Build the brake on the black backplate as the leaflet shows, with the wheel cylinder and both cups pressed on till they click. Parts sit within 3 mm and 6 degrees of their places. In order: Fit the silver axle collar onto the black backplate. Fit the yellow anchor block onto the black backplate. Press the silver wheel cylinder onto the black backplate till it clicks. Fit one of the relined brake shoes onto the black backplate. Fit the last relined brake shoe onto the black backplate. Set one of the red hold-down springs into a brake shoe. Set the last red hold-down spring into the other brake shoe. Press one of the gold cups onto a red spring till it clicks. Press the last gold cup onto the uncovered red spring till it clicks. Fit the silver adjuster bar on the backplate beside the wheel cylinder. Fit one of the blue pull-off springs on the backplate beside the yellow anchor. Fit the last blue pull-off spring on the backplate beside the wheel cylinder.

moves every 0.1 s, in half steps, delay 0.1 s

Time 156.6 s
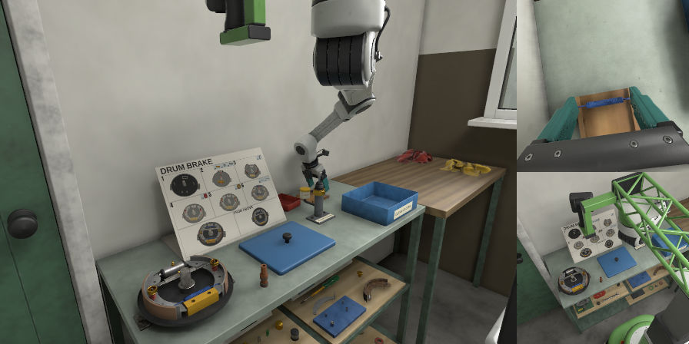C518 R567622566533590527562500422080e579516494

hold
R500504502
hold
R498500500500500500460
R498500500500500500460
R500500500500500500460
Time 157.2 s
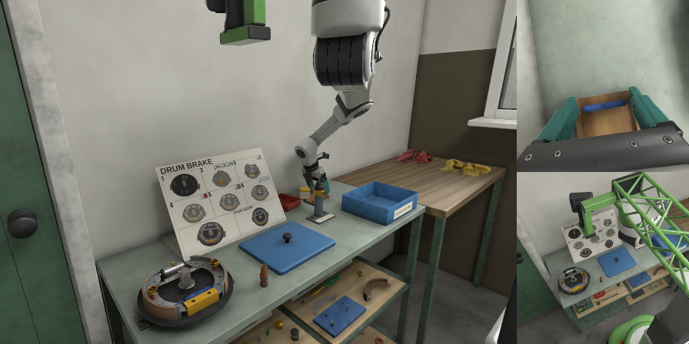C518 R567625567533590527562500422080e577519494

hold
hold
R500500498500500500460
R500500498500500500490
R500500500500500500490
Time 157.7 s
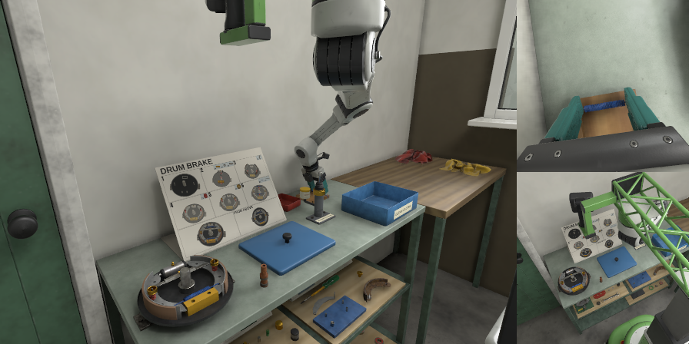C518 R567625567533590527562500422065e577520494

R500500500500500500490
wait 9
R500502498
hold
hold
R496474493
R489446485500498500500
R474426469500492500500
